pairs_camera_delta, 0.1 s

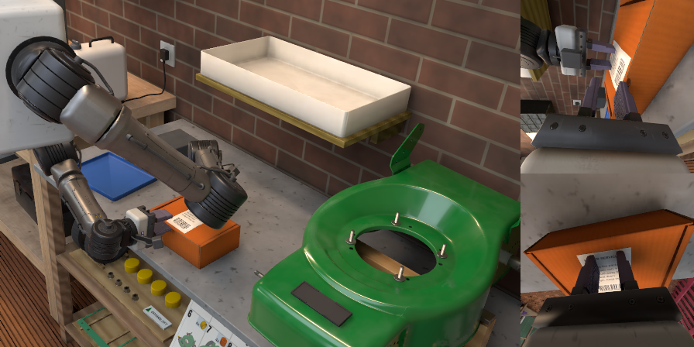R -159 100 1569, -7 87 50, 73 38 -56, 30. L -249 123 1486, 69 -20 70, -16 90 41, 27. Base. Camera 960, 8 -87 -49

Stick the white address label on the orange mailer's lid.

R: position x=-11 y=-2 z=-14 rotation rx=-0.1 ry=+0.0 rz=+0.1 | L: position x=-47 y=-16 z=+12 rotation rx=-2.1 ry=+6.3 rz=+5.9 grip=+13 | base forward=+0 left=+0 turn_left=+0.0
